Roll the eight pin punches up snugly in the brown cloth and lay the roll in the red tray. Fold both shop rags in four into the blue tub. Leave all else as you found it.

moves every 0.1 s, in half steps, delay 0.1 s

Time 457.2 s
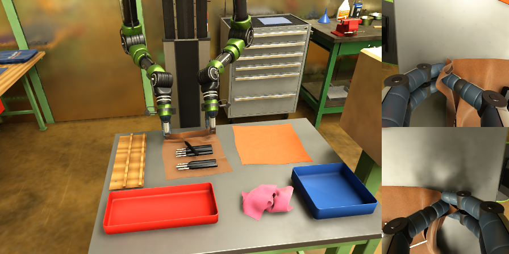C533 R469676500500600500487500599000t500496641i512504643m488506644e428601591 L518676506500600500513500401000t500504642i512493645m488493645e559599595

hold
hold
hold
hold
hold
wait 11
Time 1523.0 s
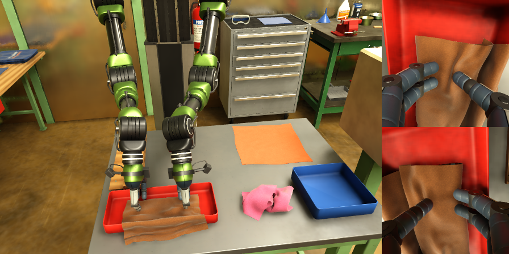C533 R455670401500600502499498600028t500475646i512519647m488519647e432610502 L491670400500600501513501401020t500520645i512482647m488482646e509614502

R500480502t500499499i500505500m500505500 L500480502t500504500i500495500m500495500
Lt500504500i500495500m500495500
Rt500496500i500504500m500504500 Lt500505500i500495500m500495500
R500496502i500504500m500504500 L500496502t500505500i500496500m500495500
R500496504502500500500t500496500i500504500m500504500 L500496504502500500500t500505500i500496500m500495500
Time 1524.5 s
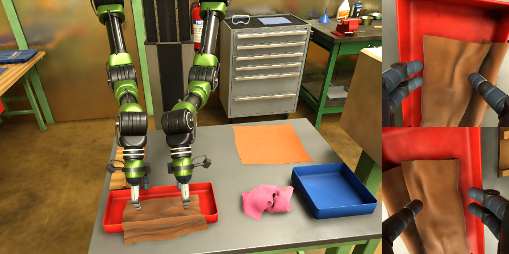C533 R457667401500600504499496600061t500461646i512538647m488538647e433609501 L491667402500600503513503401061t500540645i512461647m488461647e509614502

R506494503502500500500t500494500i500505500m500505500 L501496508t500505500i500495500m500495500
R506494503i500504500m500504500 L501496508t500504500i500496500m500496500
R506494503t500495500i500505500m500505500 L499496508502500502500t500505500i500495500m500495500
R506496505t500496500i500505500m500505500 L499494508t500504500i500496500m500496500
R506496505t500495500i500506500m500506500 L499494508t500505500i500495500m500495500
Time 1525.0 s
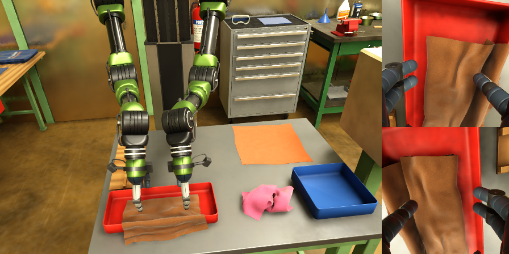C533 R458666402500600504499496600075t500453646i512545647m488545647e434609500 L491666403500600504513504401075t500547645i512454647m488454647e509614503

R505494506502500500500t500495500 L501494508t500504500i500496500m500496500
R504494504t500495500i500505500m500505500 L501494508502500500500t500505500i500494500m500494500
R504494504t500495500i500505500m500505500 L501494508t500504500
R504496504t500495500i500505500m500505500 L499496508t500506500i500494500m500495500
R504496504t500495500i500505500m500505500 L499496508m500496500
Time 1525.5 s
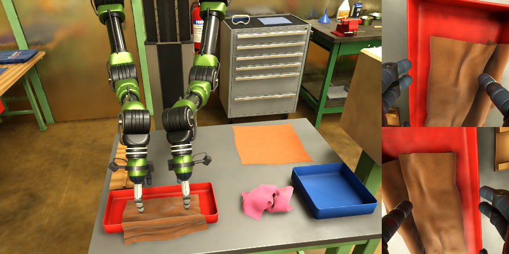C533 R459665402500600505499495600090t500446646i512553647m488553647e434608500 L491665404500600505513505401089t500553645i512447647m488447647e509614503

R504494504502500500500t500495500i500505500m500505500 L499496508t500505500i500495500m500495500
R504494504t500495500i500506500m500506500 L501496508502500500500t500504500i500496500m500495500
R504494504t500495499i500505499m500505499 L501496508t500505500i500495500m500494500
R504496504t500494499i500505499m500506499 L501496506t500505500i500495500
Rt500496500i500504500 L499496506t500505500i500495500m500495500
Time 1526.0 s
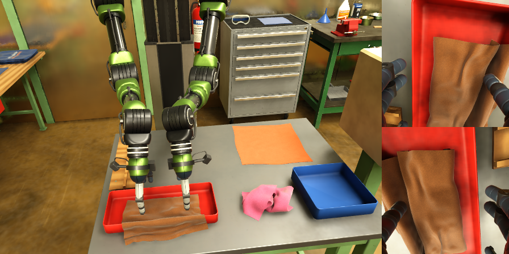C533 R460665402500600506499494600105t500438645i512561647m488561647e435607500 L491665405500600506513506401104t500561646i512440647m488440647e509615503

R502496504t500496500i500504500m500504500 L499496506t500505500i500495500m500495500
R502496504502500500500t500496500i500504500m500504500 L499496506502500500500t500505500i500495500m500495500
R500498504t500496500i500504500m500504500 L501498506t500505500i500495500m500495500
R500506504 L500506504t500503500
R500514504t500497500i500503500m500503500 L500514504t500503500i500497500m500497500
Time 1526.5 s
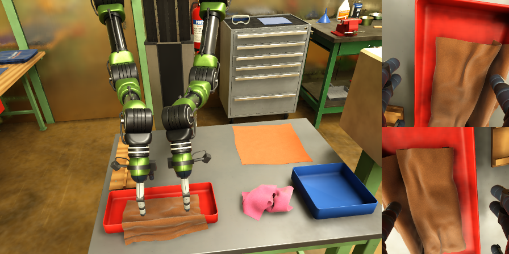C533 R461664403500600507499493600119t500431645i512568647m488568646e435607499 L491664406500600507513507401120t500569645i512432647m488432647e509615503

R500522504 L500522504
R500526504 L498526504
R498526504 L498526504
R498524504 L498524502
R498520504498500500500 L500520502
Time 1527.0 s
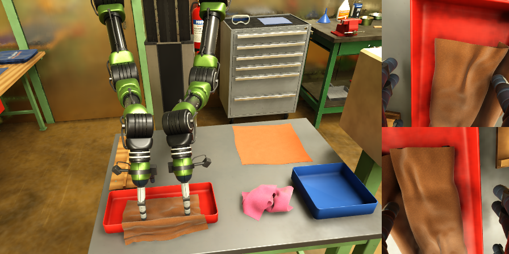C533 R461669403500600508499492600124t500429645i512570647m488570646e435607499 L491669406500600508513508401125t500571645i512430647m488430647e509615504

R498518504 L500518502
R500516504 L500516502
R500514502 L500514502
R500512502 L500512502
R500512502 L500512504
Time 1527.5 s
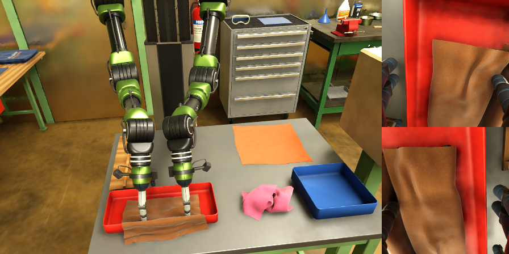C533 R461673403500600507499493600124t500429645i512570647m488570646e435607499 L491673406500600508513508401125t500571645i512430647m488430647e510615504

R498512504 L500512504
R498510504 L501510506t500499500
R499506506 L499508506
R499504506
R499502508 L499502508
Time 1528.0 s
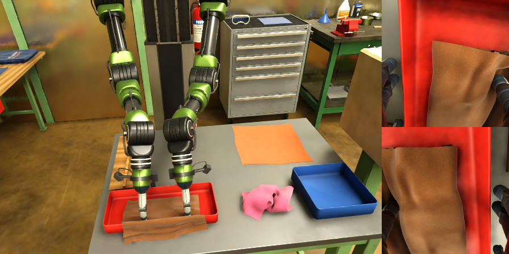C533 R461675403500600507499493600124t500429645i512570647m488570646e435607499 L491675406500600507513507401125t500572645i512430647m488430647e510616504

R499500512 L499500510
R497500516t500501501 L499500514t500498501
R498498520 L497500516
R496498522 L498500520
R496498524t500503501 L498498522
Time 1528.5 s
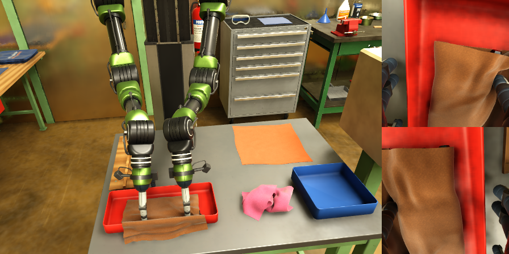C533 R461676405500600507499493600126t500427645i512570647m488570646e435609501 L491676408500600507513507401125t500572645i512430647m488430647e510617506

R496498524 L498498522t500497501
R496500526t500503501 L498500522
R498498522t500503501 L498500520
R498500522 L498500518t500497501
R497498516t500503501 L497500514
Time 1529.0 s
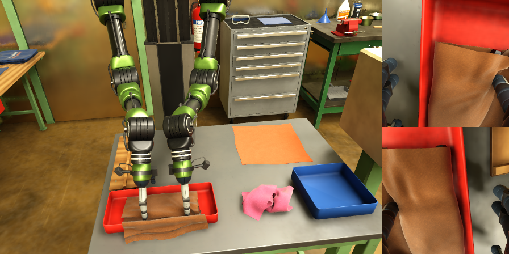C533 R460675409500600506499494600125t500428645i512570647m488570646e434614506 L490676412500600507513507401125t500571645i512430647m488430647e510620509

R499500512 L499500512
R499500508t500503501
hold
Rt500504501
Lt500497502
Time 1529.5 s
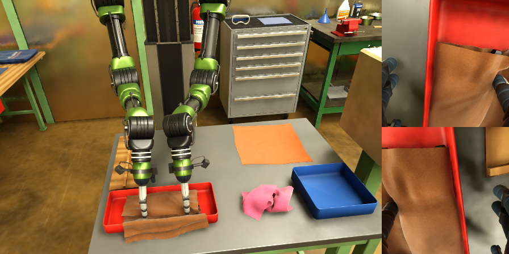C533 R460676411500600506499494600125t500428645i512570647m488570646e433615508 L490676413500600507513507401125t500572645i512430647m488430647e510621511

hold
Rt500504502
Rt500505502 L498500502t500496501
R500498504 L498498502
R499498506 L498498504
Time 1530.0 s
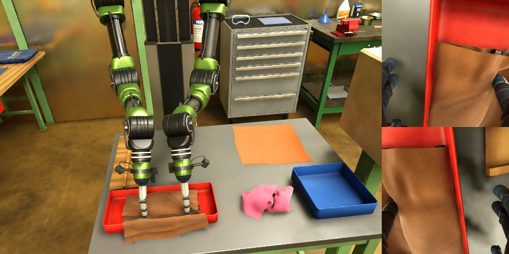C533 R460676411500600506499494600125t500428645i512570647m488570646e433615508 L490675413500600507513507401125t500571646i512430647m488430647e510621511

R499496510 L498494504
R499496512t500506502m500499500 L499492506
R499494512 L499490506i500502501m500502501
R499492512t500504501i500499500 L501490506t500494501i500505501m500505501
R499492510t500501500 L501490506t500499500i500501500m500502500
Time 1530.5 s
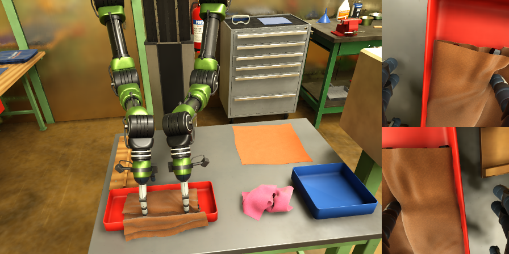C533 R460675412500600507499493600121t500431646i512570647m488569646e433616509 L490675414500600507513507401121t500569646i512431647m488431647e510621511

R499490510m500499500 L501490508t500493501i500505501m500505501
R497490510t500499499 L499490508t500503499i500499499m500498499
R497490512i500499500 L499490510i500498499m500498499
R497490512t500501500 L497492512i500498499m500498499
R497492512t500502500m500499500 L499494512t500501499
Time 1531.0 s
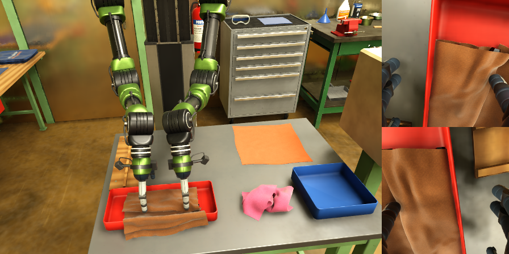C533 R459673414500600507499493600121t500430645i512568647m488568647e433618510 L490673415500600507513507401120t500569646i512432647m488432647e510622512

R499492514t500504501i500498501m500497501 L497496514t500497501i500502501m500502501
R499496514t500502500i500499500m500499500 L499498514t500491503i500506502m500506502
R497498516t500503501i500498500m500498500 L497498516t500496501i500502500m500502500
R497498516502500500500t500507502i500495501m500495501 L498500518t500489502i500507501m500507501
R497500516t500504501i500499500m500499500 L498500520t500484502i500511502m500511502
